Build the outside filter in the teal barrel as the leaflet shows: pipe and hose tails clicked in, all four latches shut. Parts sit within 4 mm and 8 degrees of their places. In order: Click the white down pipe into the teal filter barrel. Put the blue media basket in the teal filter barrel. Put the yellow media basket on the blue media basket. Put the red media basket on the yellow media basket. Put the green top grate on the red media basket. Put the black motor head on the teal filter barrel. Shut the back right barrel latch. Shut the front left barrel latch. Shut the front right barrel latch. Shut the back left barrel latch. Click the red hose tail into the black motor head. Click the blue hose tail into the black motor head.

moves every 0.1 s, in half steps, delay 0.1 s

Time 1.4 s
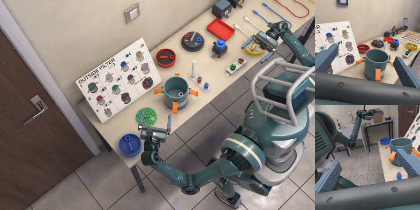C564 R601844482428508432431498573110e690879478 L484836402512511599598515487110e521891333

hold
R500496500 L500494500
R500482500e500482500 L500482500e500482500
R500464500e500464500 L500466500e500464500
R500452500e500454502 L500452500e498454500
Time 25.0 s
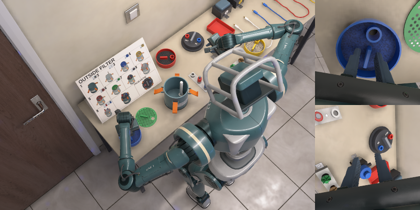C564 R554863510472584546445447565030e643816494 L445907402500600500594500535029e455850328

hold
L500500500500500500472
hold
hold
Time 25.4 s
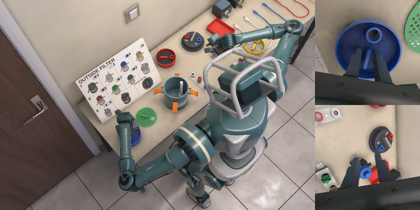C564 R554863510472584546445447565030e643816494 L445908402500600500594500535020e455851328

hold
hold
hold
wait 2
L500474500
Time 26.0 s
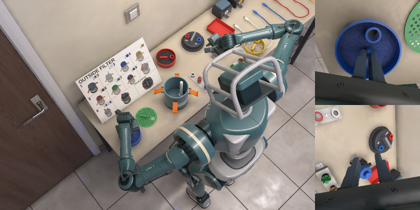C564 R554863510472584546445447565030e643816494 L445908402500600500594500535007e455851328

L500444500e490490500
L500414502500504500500
L500396502500510498500
L501386504500514500500e477458510
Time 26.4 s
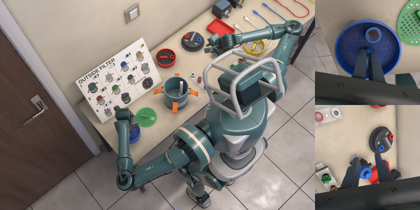C564 R554863510472584545445447565030e643816495 L445894403500600500595500533007e453848328

L509390505500516500500e472444515
L529400518500524500500e470444527
L554414532500532500500e472454543
L576438547500538500500e475464561
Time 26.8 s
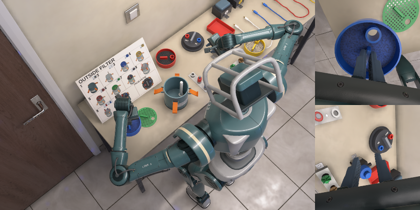C564 R554863510472584546445447565030e643816495 L450871405500600500598500517007e448838332

L589464553500542498500e479470574
L596484558500542498500e482472582
L598494560500542500500e488470589
L598500560502542500500e494464594
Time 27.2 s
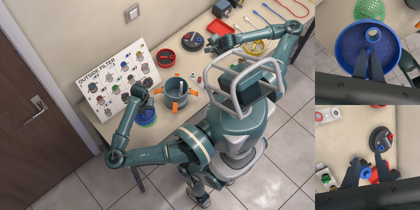C564 R554863510472584546445447565030e643816495 L469865416500600499599500487007e443831347

L598502558502540498500e503466599
L598502558500540498500e510470602
L600500557500540500500e523478612
L600500559502542500500e536492612
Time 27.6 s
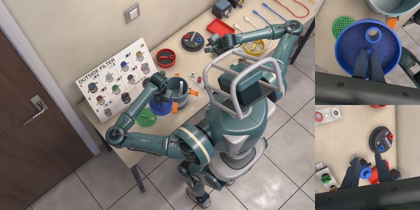C564 R553863510472584546445447565030e643816495 L490865428500600499590500457007e443824369

L598500558502542500500e543502605
L596500556502540500500e552500601
L591502553500536500500
L573500541500530498500
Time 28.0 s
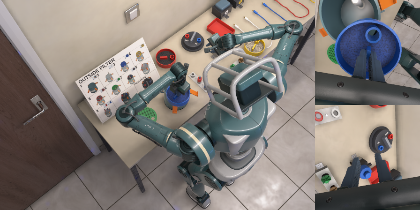C564 R554863510472584546445447565030e643816495 L511865440499600500573500432007e453822392

L551500528502522498500
L525500514
L507500505500502500500
L500500500500500500500
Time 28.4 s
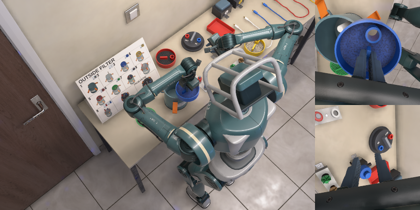C564 R554863510472584546445447565030e643816495 L521865446500600500564500423007e460822403

hold
L496500503
L478500514
L460500527
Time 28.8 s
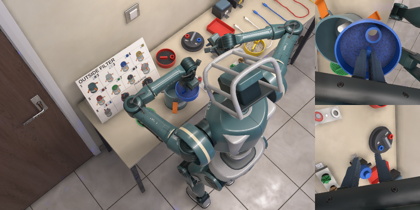C564 R554863510472584546445447565030e643816494 L520865446500600500563500423007e460822403

L447500537500498500500
L445502539
L454508531
L469516521
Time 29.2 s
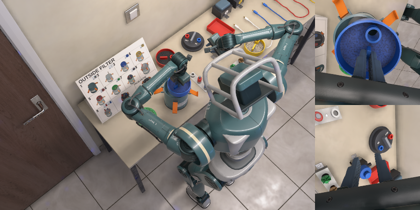C564 R554863510472584546445447565030e643816494 L509866454500600500564500423007e458822401

L483524511
L494528503
L498528500
L500526500
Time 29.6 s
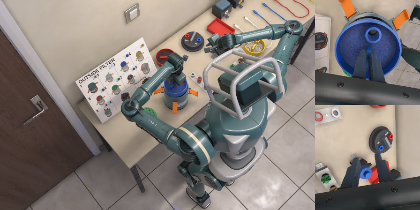C564 R554863510472584546445447565030e643816494 L506871456500600500564500423007e458824400

L500518500
hold
hold
hold
L498520498
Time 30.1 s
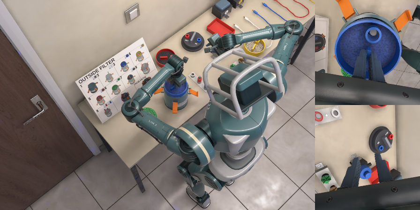C564 R554863510472584546445447565030e643816494 L506874456500600500564500423007e458826399

L498540498
L498558500
L498566500
L498568498
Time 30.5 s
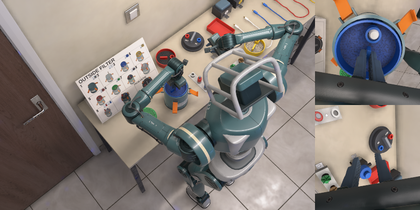C564 R554863510472584546445447565030e643816494 L506882456500600500564500423007e458829399

L498564498
L498552498
L498538500
L498528500
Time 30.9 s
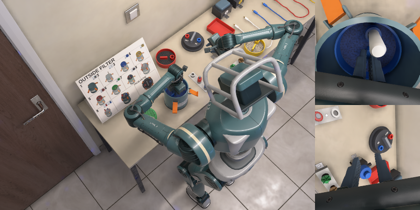C564 R554863510472584546445447565030e643816494 L506895456501600500564500423007e459835398

L498522498
L498512498
hold
hold
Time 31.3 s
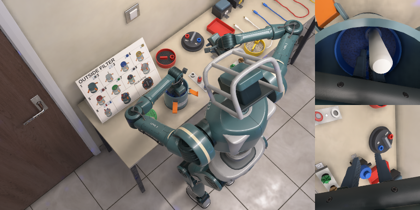C564 R554863510472584546445447565030e643816494 L507899456501600500564500423007e460838397

R524502512503498495500 L496502501500500502515
R551502528506498489500 L496498501
R575504541508496485500 L498476500
R589504549507496481500 L502448500500500500500
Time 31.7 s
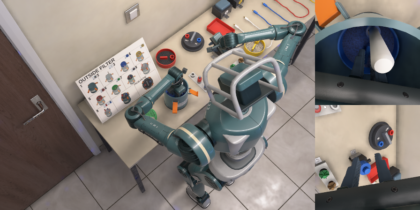C564 R559863512475584547443447563030e647816492 L506899456500600500564500424017e460837397

R597504554507494479500 L502418500
R602504555505494479500 L500398500
R602504557503494479500 L493390497
R602504557501494478500 L482398489503500504508
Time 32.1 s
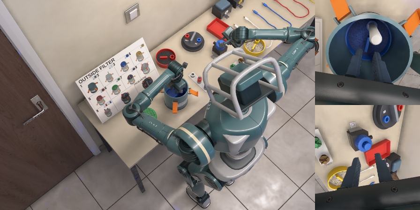C564 R580864523485585550433454558030e661814481 L506883456500600500564500424022e458830398

R601506553499492478500 L451430469510500511500
R601506553495492481500e529500463 L422462451515500516500
R599506553489492481500e520502475 L406484442517500518500
R599512551483492482500e510500486 L404494440517500520500
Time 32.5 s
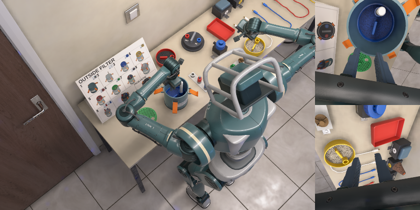C564 R602865535496588548424466555030e669812471 L496867450493599507564510424030e451821390

R594532546477492483500 L404496440520500521500
R583554538470490487500 L403498438519500519500
R556580520463492494500 L403498438517500520500
R529602504460494500500 L404496440517500520500
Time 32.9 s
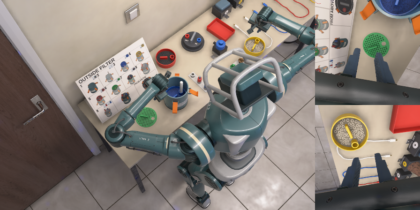C564 R623872544503595531417485554030e669812471 L475866437479595522561530427030e442819365

R512606496462496504500 L408496441517500520500
R503598493468498503500 L412496443517500518500
R501578494480498503500 L430496454512500514500
R499556496492500501500 L450496467508498511500
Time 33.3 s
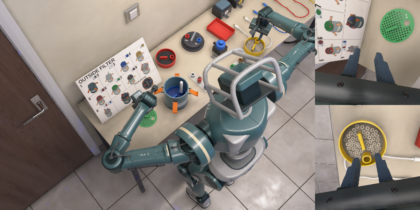C564 R626894544501600504416498554030e661815481 L456865424466588534556548432030e442819338

R500528498 L475498484505498507500
R500510500500500500500
L500502500500500500500
hold
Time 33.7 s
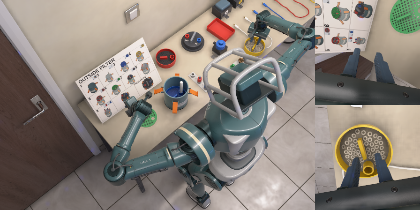C564 R626901544500600500415500553030e658817483 L449865420461584538553554435030e445818329

R500500498 L500500500
R500508488500498500500
R501520480500494500500
R502528486
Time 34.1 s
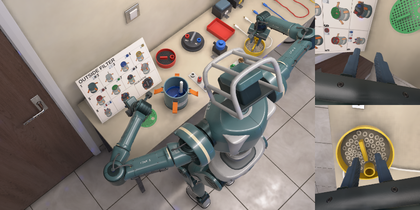C564 R626902543500600500415500553030e659817483 L449865420461584538553554435030e445818329

R501530496
R500520500
hold
hold
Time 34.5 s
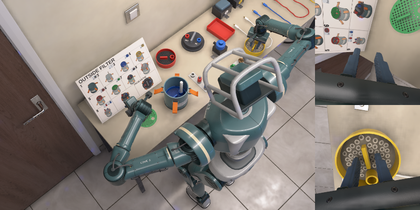C564 R626908541500600500414500551030e658818483 L449865420461584537553554435030e445818329

R500500500500500500470
hold
hold
hold
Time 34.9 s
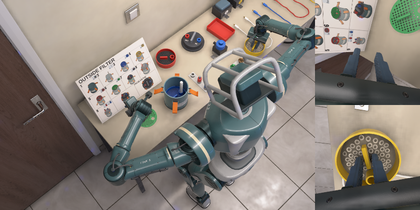C564 R627908541500600500414500551015e658818483 L449865420461584538553554435030e445818329

hold
hold
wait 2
R500474500
R500444500
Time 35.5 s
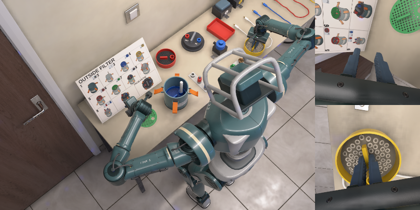C564 R627908541500600500414500551007e658818483 L449865420461584538553554435030e445818329

R500414502
R498396502500502500500
R498388500
R491388493500502500500
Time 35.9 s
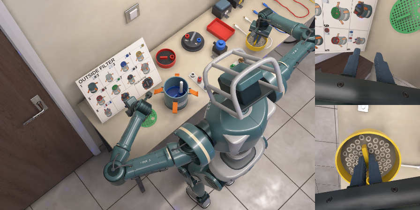C564 R626891541500600500414500551007e662815479 L449865420461584537553554435030e445818329

R472400476500504500500
R453416459500506498500
R436442441500508498500
R424466429500508500500
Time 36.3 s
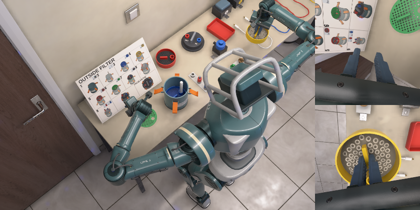C564 R621870536500600500416500554007e665813476 L449865420461584537553554435030e445818329

R417486424498508502500
R415496422498506502500
R415502420498506500500
R415502422498508500500
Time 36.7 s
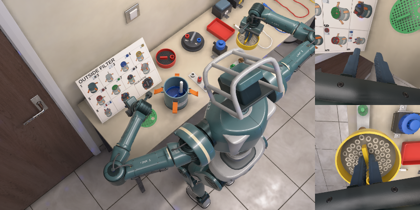C564 R604865521500600500419500559007e664813477 L449865420461584537553554435030e445818329

R417500422498508500500
R417500422500508500500e458502541 Le498500500
R417500422500508500500e447500547
R415500424500506502500e437500550
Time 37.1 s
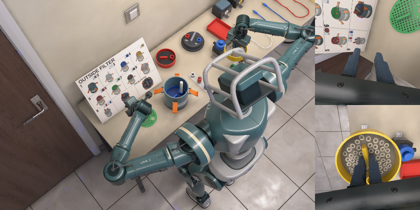C564 R585865504501600500423500563007e657814485 L449864420461584537553554435030e445818329

R417502422498506500500e425504552
R419500424498508500500e413500552
R417498424498508500500
R417498424500508502500
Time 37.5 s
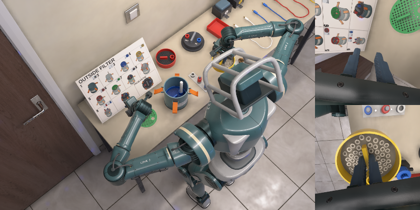C564 R567866488501600500426500567007e640814496 L449865420461584537553554435030e445819329

R417500424500508500500
R417500424498508500500
R417500424498508500500
R419500424500508502500e370498500
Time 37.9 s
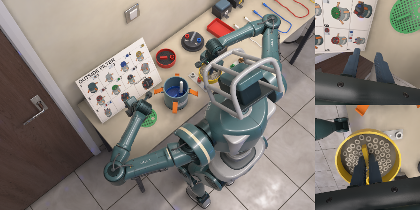C564 R548866471500600500430500571007e615815504 L449865420461584537553554435030e445819329

R417500424500508502500e375494491
R418500426500508500500
R422500429500506500500
R429500436500506502500
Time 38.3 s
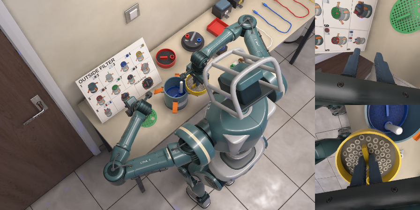C564 R530866455500600500434500575007e587815502 L449865420461584537553554435030e445818329

R441498444
R455500456498504500500
R474500476
hold
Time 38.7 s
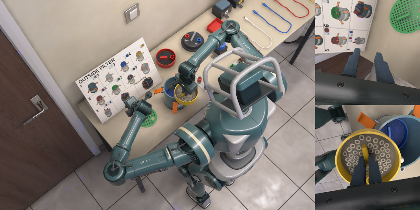C564 R517866443500600500437500578007e569815495 L449865420461584537553554435030e445818329

R500498500
hold
R499498504
R489500520
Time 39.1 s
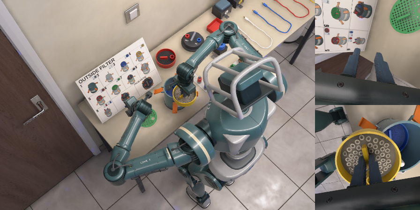C564 R516866442500600500437500578007e568815495 L449865420461584538553554435030e445818329

R478500538
R470502551
R466502556
R468504554
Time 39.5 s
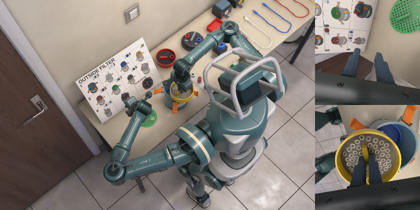C564 R511866449500600499437501578007e570815495 L449865420461584538553554435030e445818329

R473506547502502502500
R482514529
R492522513
R498526502
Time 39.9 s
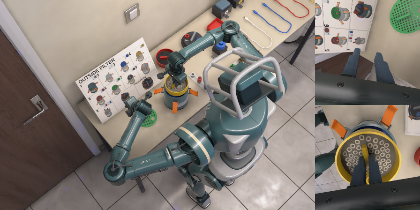C564 R506868459500600500438500578007e571816496 L449865420461584537553554435030e445818329

R500524500
R500516500
hold
hold
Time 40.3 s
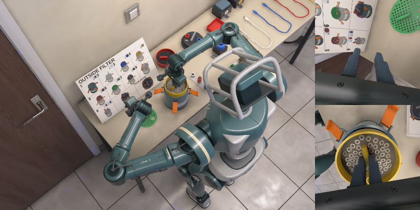C564 R506873459500600500438500578007e571818496 L449865420461584537553554435030e445818329

hold
R500520498
R500546498
R502566498
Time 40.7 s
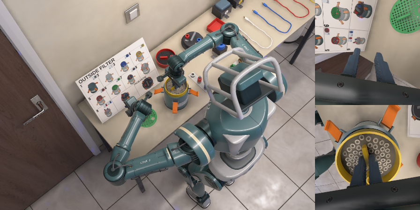C564 R506876459500600500438500578007e571819496 L449865420461584538553554435030e445818329

R502568500
R500560500
R500546498498500500500
R500532498
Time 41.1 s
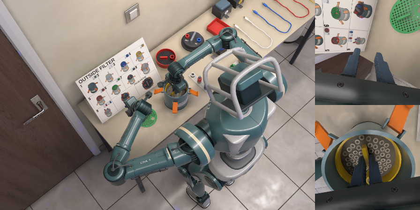C564 R506890459500600500438500578007e571826495 L449865420461584537553554435030e445818329

R500524500
R500512500
hold
hold
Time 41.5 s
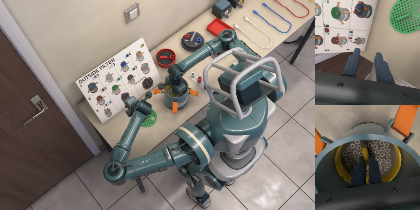C564 R506895459500600500438500578007e571829494 L449865420461584538553554435030e445818329

hold
R500500500500500500515
hold
hold
hold
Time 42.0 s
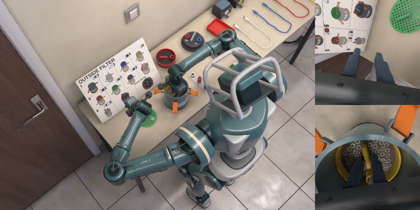C564 R506895459500600500438500578021e571829494 L449865420461584538553554435030e445818329

hold
hold
R500488500
R500464502
R500436502
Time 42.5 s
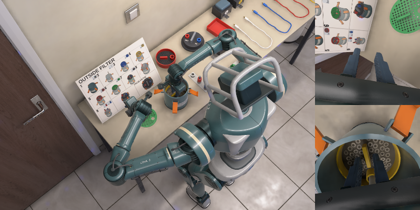C564 R506893459500600500438500578022e571829494 L449865420461584538553554435030e445818329

R500414502
R497402509502502502500
R493400519505504507500
R487420545511510519506
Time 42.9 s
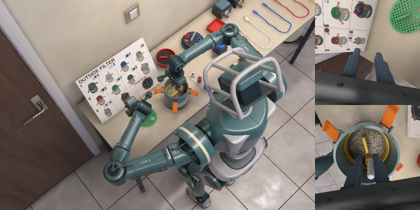C564 R505874460498600501439498579022e571820496 L449865420461584538553554435030e445818329

R476452581519520533500
R470478604521526545500
R467490610520526550500e570500523
R469494610515526546500 Le500498500
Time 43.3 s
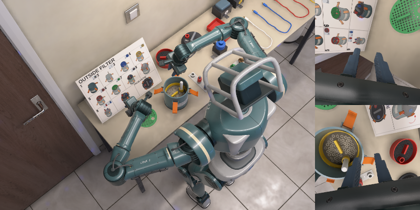C564 R500864478473595516455473585028e581815500 L449865420461584538553554435030e445818329

R470494608510524539500
R472496608503524534500
R474502605496524527500
R474504605489524518500
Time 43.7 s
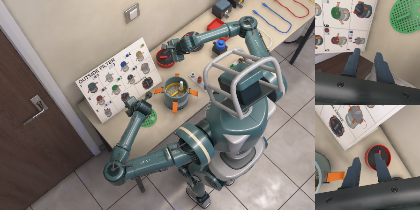C564 R495863502452583529481458589028e592817503 L449865420461584538553554435030e445818329

R476510603484522513500
R478526594477520510500
R482550582471516509500
R486574555469510507500
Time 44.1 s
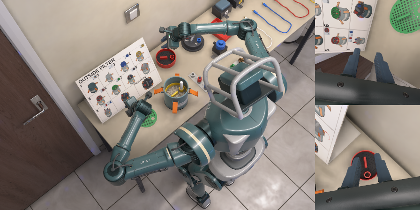C564 R490867523449582525499471596028e593821503 L449865420461584538553554435030e445818329

R492594524468504505500
R496602503470500505500
R497596494474500504500
R499582494482500503500
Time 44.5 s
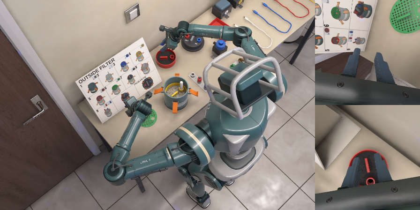C564 R489887528446584507503494600028e589832500 L449865420461584538553554435030e445818329

R499562496492498501500
R500538498498498500500
R500514500
R500502500
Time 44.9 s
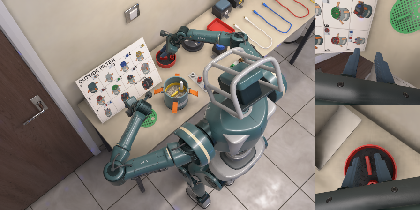C564 R489899528446584501502500600028e586839497 L449865420461584538553554435030e445818329

hold
hold
R508508497
R513516494500498500500
R511524494
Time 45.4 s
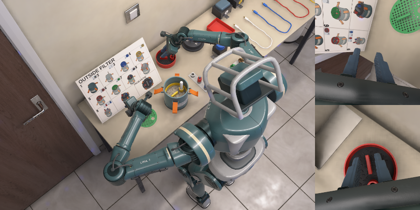C564 R490900527446584501502500600028e587839497 L449865420461584538553554435030e445818329

R504528497
R500528498
R500524500
R502514500
